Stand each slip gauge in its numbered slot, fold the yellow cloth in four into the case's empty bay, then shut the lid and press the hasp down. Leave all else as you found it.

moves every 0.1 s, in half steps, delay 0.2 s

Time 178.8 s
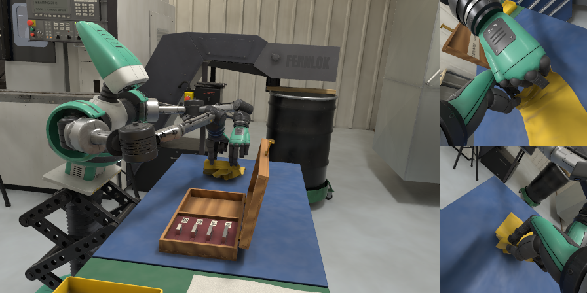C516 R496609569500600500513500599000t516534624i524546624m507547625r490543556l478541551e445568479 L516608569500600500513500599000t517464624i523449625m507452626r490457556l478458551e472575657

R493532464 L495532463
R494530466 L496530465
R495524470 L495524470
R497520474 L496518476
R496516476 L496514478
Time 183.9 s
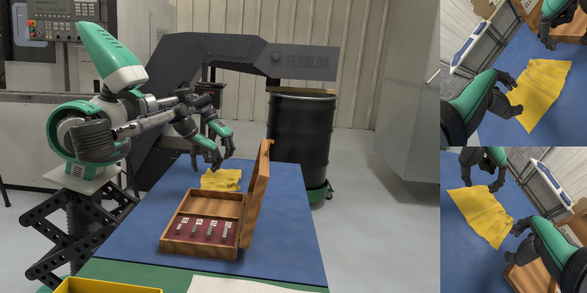C516 R490604541501600500598499520045t515517624i523576626m506577625r490540566l478539559e424561461 L502603587500600500411500546044t515482624i524424625m506424625r490460566l479461559e456564682

R499500496500530500500e516486514 L483500534501470502500
R499500496500526500500 L485500529501474502500
R499498498500518500500 L488500519501480502500
R500498500500512500500 L492498513500488500500
L495498508502494499500
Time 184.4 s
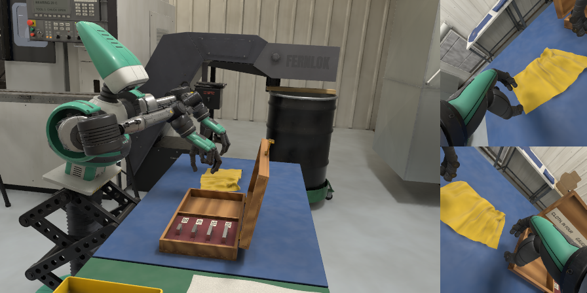C516 R490604540500600500600500492045t515517624i523576626m506577625r490540566l478539559e428558464 L497604596500600500402500518044t515482624i524424625m506424625r490460566l479461559e453564685

R499500498498504501500 L498500505502496499500
R499500498 L499500503
L498500501501498502500
hold
L500498500500500500500
